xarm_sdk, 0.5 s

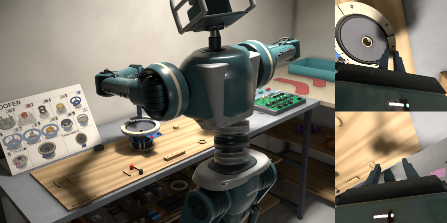R 316 -322 155, 0 -1 -100, -32 -95 1, 60. L 531 -20 128, 0 0 -100, 84 -55 0, 14. Base. Camera -864 908 776, 74 -58 -36, -63 -77 -6
right.set_servo_cartesian([315.8, -322.2, 155.0, 179.5, -0.1, -18.8])
right.set_gripper_position(461)
left.set_servo_cartesian([530.8, -20.0, 127.6, -180.0, 0.2, 56.6])
left.set_gripper_position(107)
base.move(0.0, 0.0, 0.0)

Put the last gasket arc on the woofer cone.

left.set_servo_cartesian([532.4, -20.2, 112.3, -179.8, -0.3, 57.1])
left.set_gripper_position(3)
base.move(0.1, -0.2, 0.0)
